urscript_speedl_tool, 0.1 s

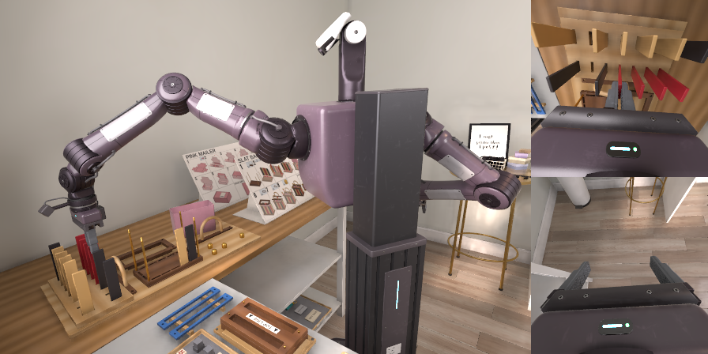R 608 547 1293, 40 73 55, 81 0 -59, 110. L -512 408 795, 0 100 0, -72 0 69, 5. Base. Camera 542, -2 27 96, 100 6 0

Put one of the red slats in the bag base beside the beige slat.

speedl(in_tool([0.000, 0.000, 0.000, 0.00, 0.00, 0.00]), a=5) # right
rq_move(0) # right
speedl(in_tool([0.004, -0.008, -0.151, 0.00, 0.00, 0.00]), a=5) # left
rq_move(255) # left
set_base([0.000, 0.000, 0.00])
